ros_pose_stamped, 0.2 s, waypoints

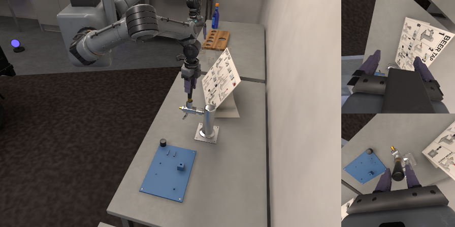R 488 -184 281, 0 0 -100, 60 80 0, 39. L 544 265 353, 12 -11 -99, 99 4 11, 94. Base. Camera 415 -1165 942, -2 76 -64, 100 2 -1
right_pose: {position: {x: 0.4882, y: -0.1837, z: 0.2807}, orientation: {x: 0.319, y: 0.948, z: 0.000, w: 0.000}}
right_gripper: {position: 0.0390}
left_pose: {position: {x: 0.5438, y: 0.2645, z: 0.3526}, orientation: {x: 0.693, y: 0.716, z: 0.000, w: 0.081}}
left_gripper: {position: 0.0940}
base: {forward: 0.0000, left: 0.0000, turn_left: 0.000}

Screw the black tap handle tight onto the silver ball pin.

right_pose: {position: {x: 0.4881, y: -0.1835, z: 0.2805}, orientation: {x: 0.307, y: 0.952, z: 0.000, w: 0.000}}
right_gripper: {position: 0.0350}
left_pose: {position: {x: 0.5438, y: 0.2645, z: 0.3525}, orientation: {x: 0.693, y: 0.716, z: 0.000, w: 0.081}}
base: {forward: -0.0001, left: -0.0002, turn_left: 0.000}
